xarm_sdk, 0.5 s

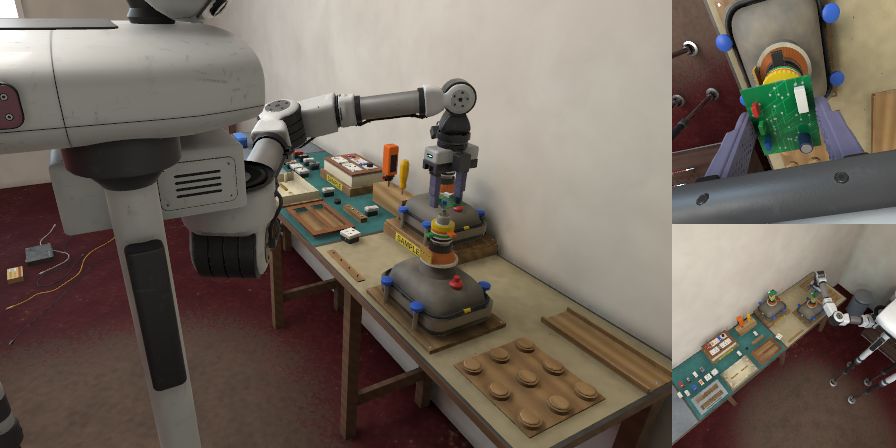R 753 133 1072, 0 -2 -100, 100 0 0, 55. Base. Camera 92 -627 1470, 41 80 -43, 89 -45 2
arm.set_servo_cartesian([753.3, 132.5, 1072.1, -179.8, 1.2, 89.9])
arm.set_gripper_position(422)
base.move(0.0, 0.0, 0.0)

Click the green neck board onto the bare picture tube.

arm.set_servo_cartesian([753.1, 132.3, 1050.1, -179.8, 1.5, 89.7])
arm.set_gripper_position(333)
base.move(0.0, 0.1, 0.0)
